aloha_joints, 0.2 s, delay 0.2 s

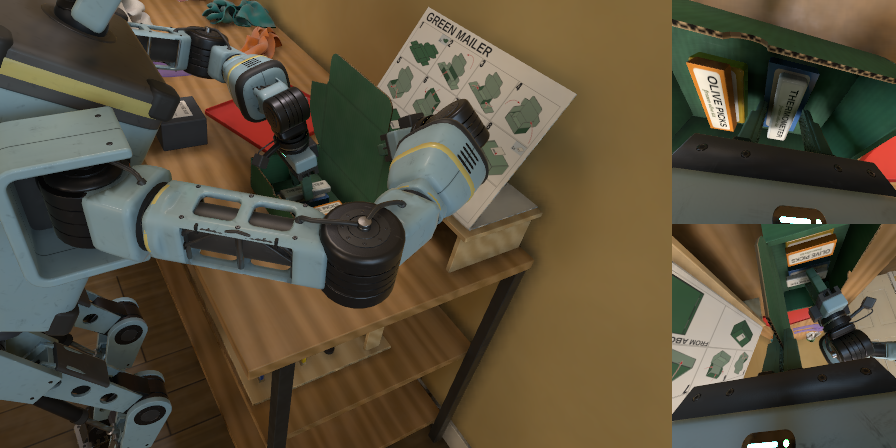R joints 120 46 -85 81 133 -68 -62, 586 -159 220, 0 77 -64, -100 -1 0, 2. L joints 104 12 -86 98 61 -92 84, 501 -6 43, 25 1 -97, -1 100 1, 46. Torso joints 386. Base. Camera 37 -819 747, 44 62 -65, 87 -48 12
[1.809, 0.217, -1.492, 1.703, 1.072, -1.609, 1.462, 0.42, 2.086, 0.805, -1.489, 1.421, 2.315, -1.183, -1.080, 0.02, 0.386, 0.000, 0.000, 0.000]

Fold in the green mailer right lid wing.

[1.878, 0.226, -1.450, 1.732, 1.149, -1.659, 1.456, 0.45, 2.082, 0.804, -1.490, 1.419, 2.316, -1.184, -1.084, 0.00, 0.388, 0.000, 0.000, 0.000]
